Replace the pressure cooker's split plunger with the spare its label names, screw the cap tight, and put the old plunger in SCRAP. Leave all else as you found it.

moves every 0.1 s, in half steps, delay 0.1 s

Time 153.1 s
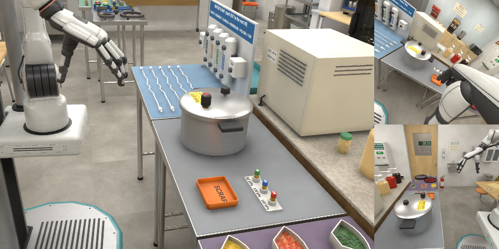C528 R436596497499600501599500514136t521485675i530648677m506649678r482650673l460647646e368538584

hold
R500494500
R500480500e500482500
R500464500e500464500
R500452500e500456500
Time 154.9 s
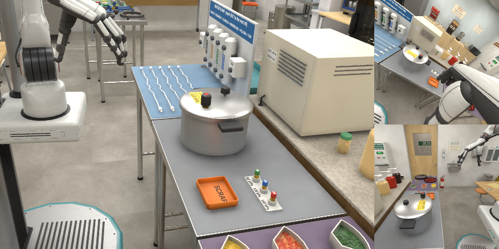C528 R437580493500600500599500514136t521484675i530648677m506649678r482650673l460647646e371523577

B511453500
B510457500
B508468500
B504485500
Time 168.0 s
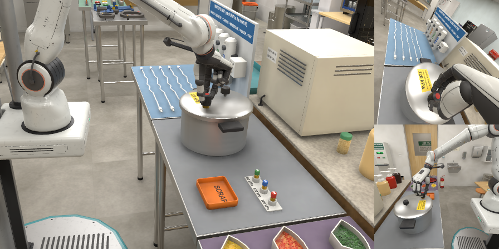C528 R521631554500600499540501592025t523544676i534588678m509592678r485561579l469560572e416524531

R507496494500404502500
R505496497500412502500
R506496499501432504500
R506498499501454504500
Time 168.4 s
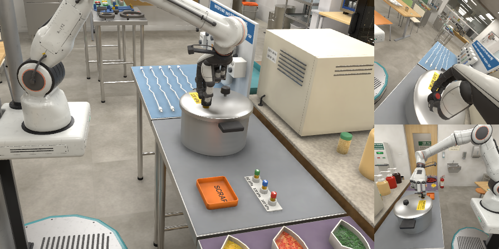C528 R522630553501600499473501596025t523544676i534588678m509592678r485561579l469560572e435533530

R504498499500474502500
R502496500500488502500
hold
hold
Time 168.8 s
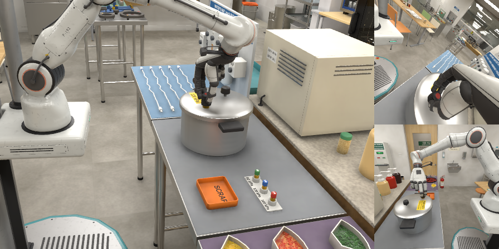C528 R522630553499600500456500590025t522544676i534588678m509593678r485561579l469560572e442538531

R502496502500502500500t496518494i498491497m500490496
Rt498508498i499496499m500496499
R502496502500506500500t500499500i500501500m500501500
R502496502500512500500i500501500
R500498502500526500500t500498500i500501500m500501500
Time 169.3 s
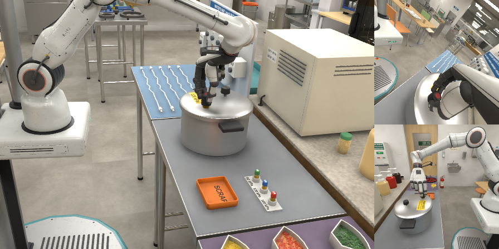C528 R522630553499600499459500591028t523543676i534590678m509595678r485561579l469560572e441537531

R498498502500542500500t499498500i499501500m500502500
R498496502502566500500t499495500i499504500m500504500r500500501l500500501
R496496501502586498500t499491500i499509500m500507500r500499502l500499502
R494496501502596498500t499491500i500509500m500504500r500497509l501497507
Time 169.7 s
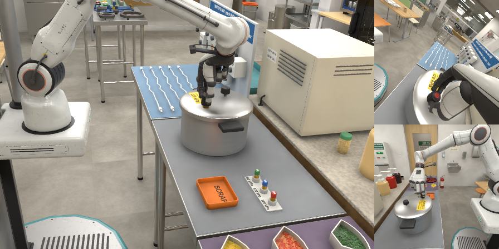C528 R522631554498600499488501599033t522540676i534593678m509597678r485561579l468560572e435533530

R495496503502594498500t499495500i500505500m500501500r500498506l502497509
R497498503502586498500t500499500r501496506l501499504
R497496503501578496500i500499500r501498505l500500502
R497496503499568496500l500500502
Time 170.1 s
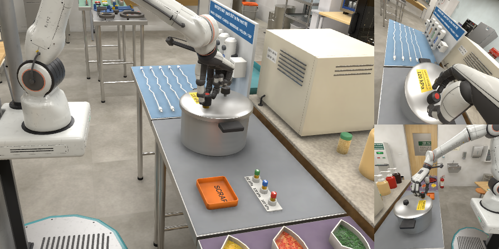C528 R522631554497600500562501579047t521532676i534601678m509600678r486556588l469557580e411522532

R497496503499554496500
R498498502500544498500r499501502l500500502
R498498500500540498500r499501502l501500502
R498498502500540498500r500501502
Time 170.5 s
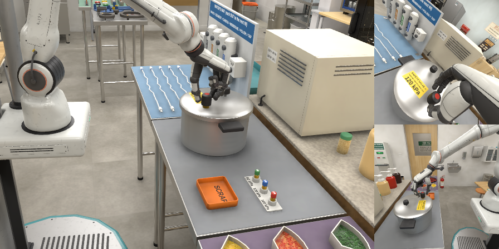C528 R522631555498600501588501548046t522533676i534600678m509600678r486557592l469557582e402520534

R497500503500538500500l501499501
R498498502498534500500r500500501l500499501
R498500502498532500500l500499501
R498498502500530498500
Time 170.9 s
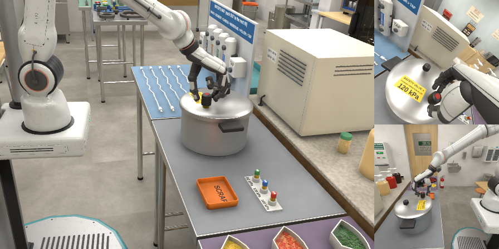C528 R522631555499600501598501521046t522533676i534600678m509600678r486557594l470556584e399520535

R498500500500530500500
R498500500498530500500
R500500500498534500500
R500498500500536500500
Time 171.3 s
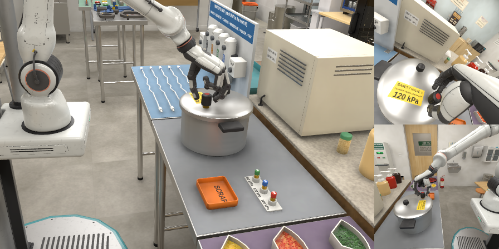C528 R522631555499600501600501497046t522533676i534600678m509600678r486557594l470556585e398520536

R500498500500538500500
R500500500498538500500
R500500500498540500500
R502500500498554502500
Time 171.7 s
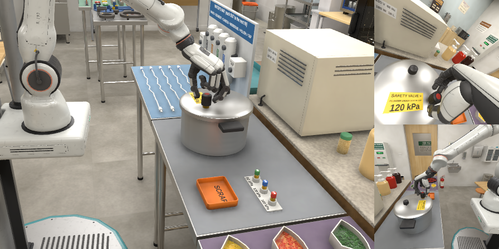C528 R522631556500600501595500469046t522533676i534600678m509600678r486557594l470556585e400520537

R502500498500570502500
R502502498500584502500
R500502498498592502500
R500502500498594502500
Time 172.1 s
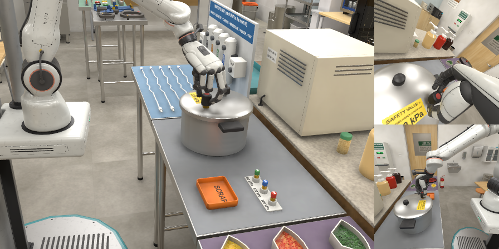C528 R523631555501600502570501429046t522533676i534600678m509600678r486557594l470556585e407522541

R500502500499596504500
R500502498501596504500
R498504498501596504500
R497504497501596504500
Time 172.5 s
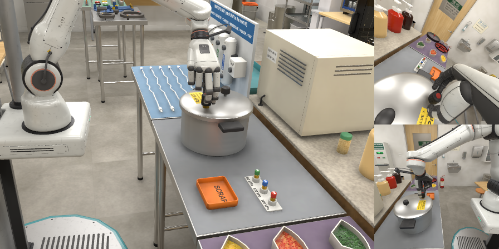C528 R524630555503600500496501400046t522533676i534600678m509600678r486557594l470556585e430532551

R497504497503596503500
R495504497503594503500
R495502497503594503500
R495502497505598503500
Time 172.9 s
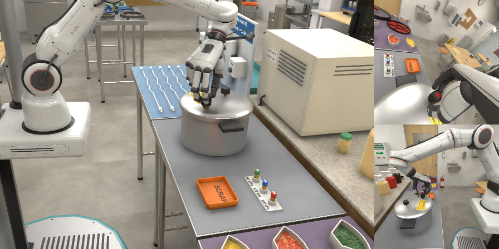C528 R524631554502600499438500422046t522533676i534600678m509600678r486557594l470556585e443541552

R495502497505598503500
R496502499504594501500
R496500499504592501500
R496498499506582501500
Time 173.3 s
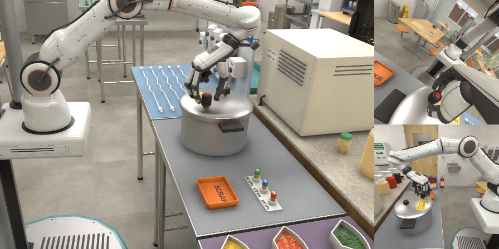C528 R523631554501600497400501493046t522533676i534600678m509600678r486557594l470556585e455551544

R496498499506564499500
R496498501504544499500
R496496501504524499500
R498498500504512499500
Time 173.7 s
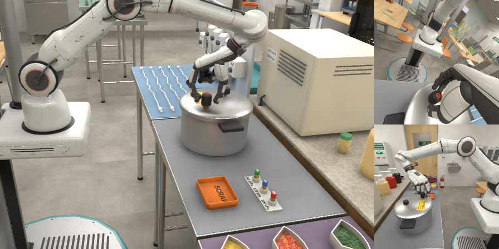C528 R522631554500600497406501535046t522533676i534600678m509600678r486557594l470556585e454549539

R498498500
hold
hold
hold
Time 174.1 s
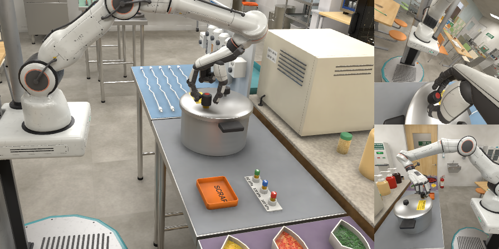C528 R522631554500600499408501538046t522533676i534600678m509600678r486557594l470556585e453549539

hold
hold
hold
R498498500
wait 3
Rt500504500i500495500m500495500
hold
Rt500504500i500495500m500495500
Rt500503500i500495500m500495500
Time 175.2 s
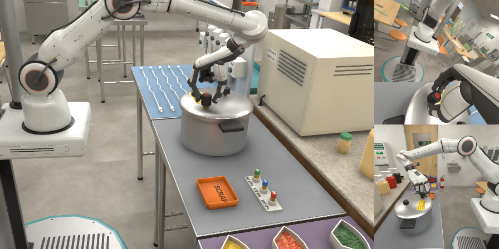C528 R522631554500600499408501538038t522536676i534595678m509595678r486557594l470556585e453549539

Rt500503500i500495500m500495500
Rt500503500i500495500m500495500
Rt499503500i500494500m500495500
Rt499504501i500499500m500500499
Rt500503500i499497499m500498499
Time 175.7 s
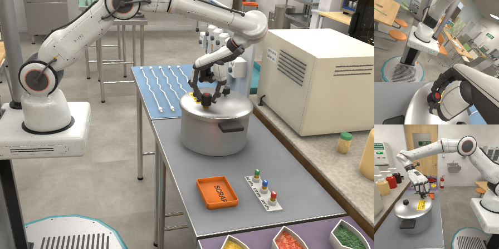C528 R522631554500600499408500538029t522539677i534589679m509590679r486557594l470556585e453549539

Rt501512497i499493498m500493498r500501497l501500497
Rt502520493i498488496m499488496r500500496l501501496
Rt502523493i498487496m499487495r500500496
R498498498500490500500t502524493i498486496m499486495r500500496l501501496
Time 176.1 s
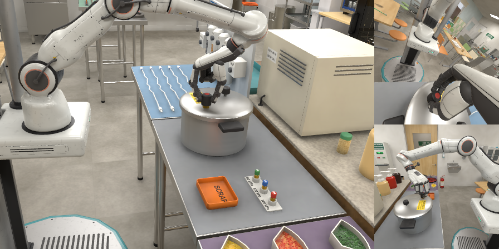C528 R522631554500600499408500538026t522542676i534589678m508589678r486557590l470556581e453549539

R498498498500472500500i498486496m500487495r500500496
R498498498500452500500r500501496l501501497
R498498498500430500500t502525493r500501496l500501497
R498498500498416498500
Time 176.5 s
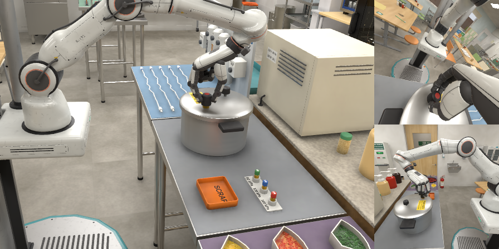C528 R522631554500600500400500503026t522541676i534588678m509588678r486558585l470558577e454550543

R500498500498410498500r499501496l500501497
R500498500496404499500
R500498500496402499500r499501497l500501497
R500498500498402498500
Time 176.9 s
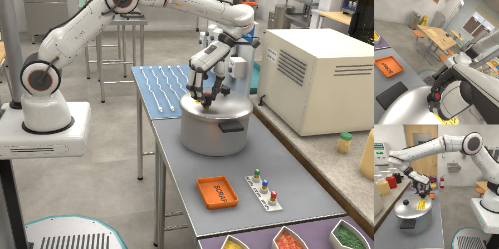C528 R522631554501600500417501445025t522542676i534588678m509588678r486558582l469559574e450547549

R500498498498404498500r500502498
R500498500498404498500
R500498500498402498500
R498498500498402498500
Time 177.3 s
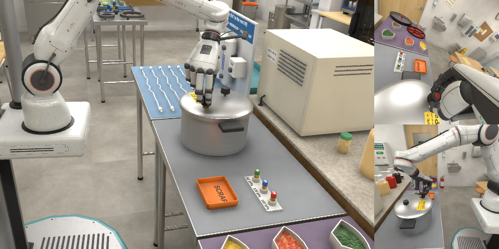C528 R522631554500600501485501401025t522541677i534588678m509588678r486560580l469559572e431533551

R498498500499404496500
R498498500499406496500
R498498500500404498500
R498498500502404498500
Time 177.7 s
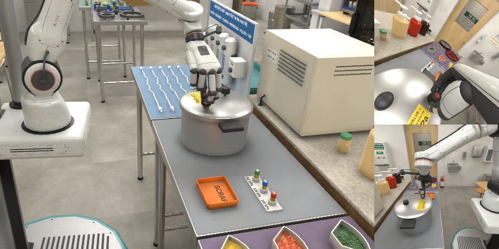C528 R522631554499600500547500412025t522541676i534588678m509588678r486560580l469559572e417525546

R498498500502406498500
R498498500501414496500
R498498500501434496500
R498498500502454498500
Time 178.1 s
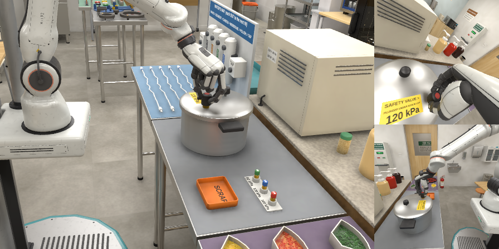C528 R522631554499600500594501465025t522541677i534588678m509588678r486560580l469559572e400520537

R498498500502462500500
R498498500502464500500
R498498498502464498500
R498498498502466498500
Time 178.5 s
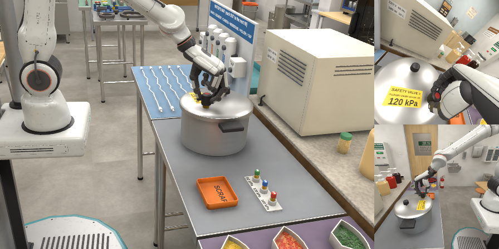C528 R522631554499600500600501490025t521541676i534588678m509588678r486560580l469559572e399520536

R498498498502468500500
R498498498502470500500
R498498500502468500500
R498498500500468500500
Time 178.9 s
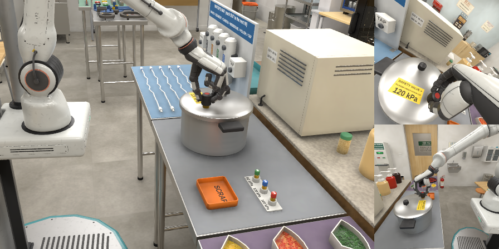C528 R522631554499600500598501518025t522541677i534588678m509588678r486560580l469559572e399520535

R498498498500468500500
R498498498502466500500
R498498498502462500500
R498498498500458500500
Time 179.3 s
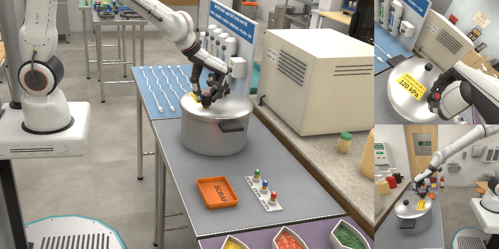C528 R522631554499600500592501540025t522541677i534588678m509588678r486560580l469559572e401520534

R498496500500458500500
R498498498502454500500
R498498498502442500500
R498498498500430500500
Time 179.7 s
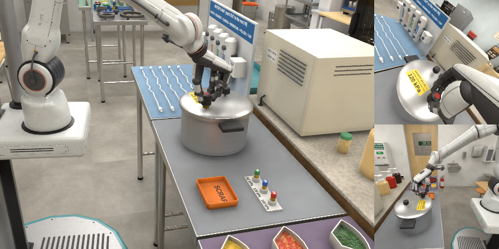C528 R522631554500600500567501574025t522541677i534588678m509588678r486560580l469559572e411522532

R498498498500420500500
R498498498500410502500
R500498498500406502500
R498498498498406502500
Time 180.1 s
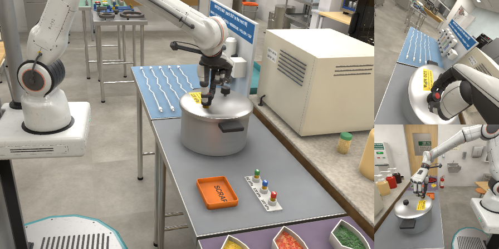C528 R522631554501600500509500600026t522541677i534588678m509588678r486560580l469559572e428529530

R498498498498416502500
R498498498499436504500
R498498498499460504500
R498498498498478502500
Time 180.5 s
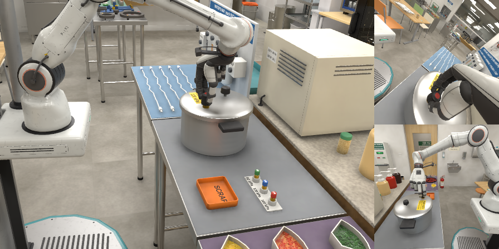C528 R522631554500600500460500592026t522541677i534588678m509588678r486560580l469559572e441537531

R498498498
hold
hold
hold
hold
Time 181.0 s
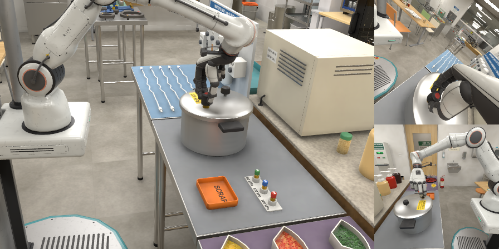C528 R522631554500600500457500590025t522541677i534588678m509588678r486560580l469559572e442538531

hold
R497498497
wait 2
Rt502518495i498490497m500492497r500501499
Rt500505499i499497499m500498499r500501500
R497498497500504500500t500499500i500501500m500501500r500499500
R497498497500510500500t500499500i500501500m500501500r500499500
R498498498500526500500t500498500i500501500m500501500
R498498498500542500500t500498500i500502500m500502500
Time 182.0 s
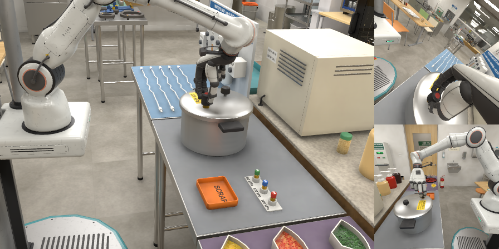C528 R522631554499600500462500593030t521540677i534590679m509591679r486560580l469559572e440536531

R500498498500566500500t500494500i500508500m500507500r500499502l500499502
R500498498500586498500t500492500i499512499m500511499r500499506l500498505
R498496498502594498500t500495500i499508499m500507499r500499505l500498504
R498494498501594496500i500503500r500499509l501498507
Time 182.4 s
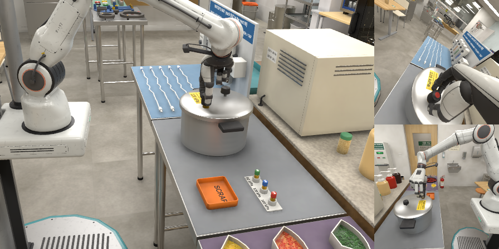C528 R522631554497600499515501599046t521533677i534600678m509600678r486558584l469557576e426528530

R498496498501590496500i500499500l501500505
R498496498499582496500t500501500r500499506l500500504
R498496498499570496500l500500502
R498496500499554496500r500500502l500500502
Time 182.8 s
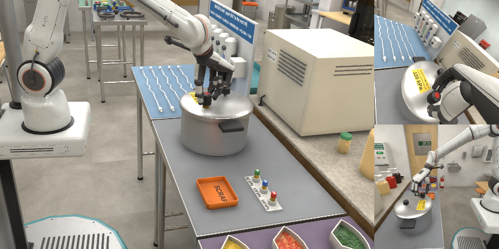C528 R522631554497600500572502569047t521532677i534600678m509601678r486557592l469557582e409522533

R498498500499544496500l501500502
R498498498500544498500
R498498498500542498500l501499501
R498498500498538498500
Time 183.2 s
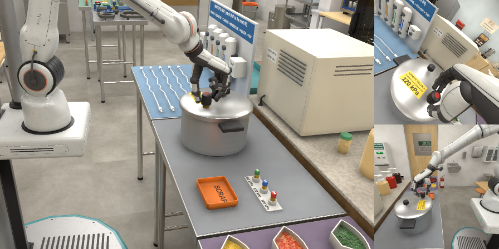C528 R522631554498600501592501539046t521533677i534600678m509601678r486557593l470556584e402520534

R498496500498532498500
R498498500500530498500
R500498500500532498500
R500498500498532500500
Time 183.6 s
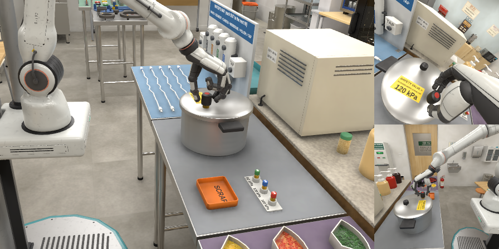C528 R522631554499600501599501515046t521533677i534600678m509601678r486557593l470556584e398520535

R498498500498532500500
R498498500500532500500
R498500498500534500500
R500500498498536500500
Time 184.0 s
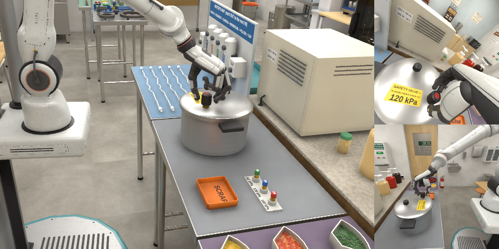C528 R522631554499600502599501489046t521533677i534600678m509601678r486557593l470556584e398520536

R500500500498536500500
R498500500498538500500
R498498498498552500500
R500498498500568500500
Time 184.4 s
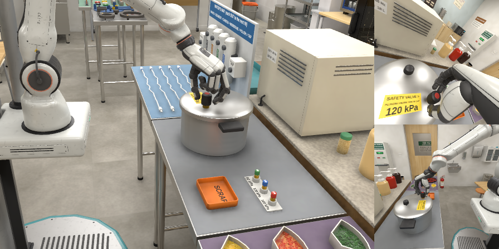C528 R522631554500600501592501460046t521533677i534600678m509601678r486557593l470556584e401520538

R500500500500580500500
R498502500498590502500
R498502500499594504500
R498502500501594504500
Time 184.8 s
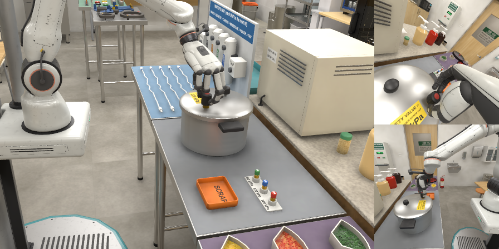C528 R523631553501600501550500413046t521533677i534600678m509601678r486557593l470556584e415524545

R498502500501594504500
R496502501501596504500
R496502501501594504500
R496502501501596504500
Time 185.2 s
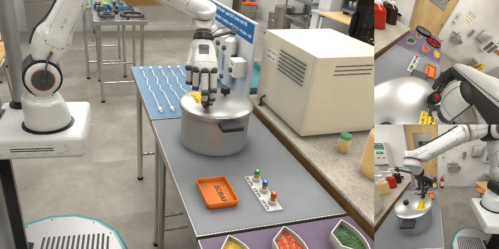C528 R523630553502600500489501401046t521533677i534600678m509601678r486557593l470556584e429531550

R498502500503596503500
R498504500505594503500
R496502499505596503500
R498502500504596501500
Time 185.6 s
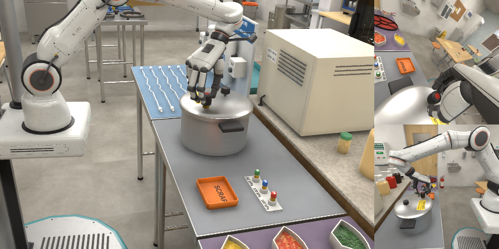C528 R523631554502600499425501433046t521533677i534600678m509601678r486557593l470556584e446543551

R498500500504594501500
R498500500504592501500
R498498498504584501500
R498498498504566501500
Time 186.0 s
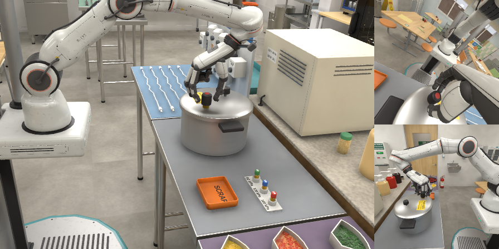C528 R522631554501600497400501499046t521533677i534600678m509601678r486557593l470556584e454550545

R498496500506546499500
R500496500505526497500
R498496500504510499500
R498498500502502500500
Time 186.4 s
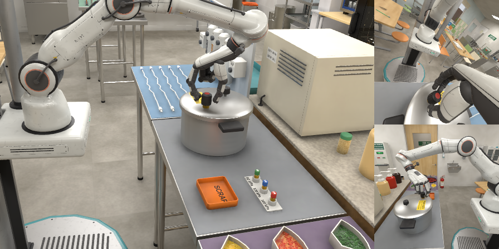C528 R522631554500600498407501537046t521533677i534600678m509601678r486557593l470556584e453549539

hold
hold
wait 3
R498500500
hold
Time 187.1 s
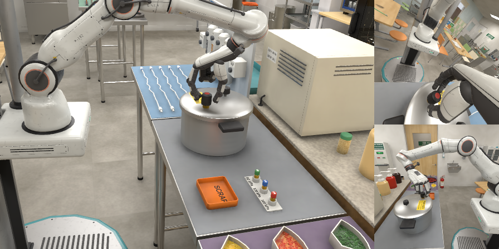C528 R522631554500600499407500538046t521533677i534600678m509601678r486557593l470556584e453549539

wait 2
Rt500505500i500496500m500496500
hold
Rt500505500i500496500m500496500
Rt500504500i500496500m500495500
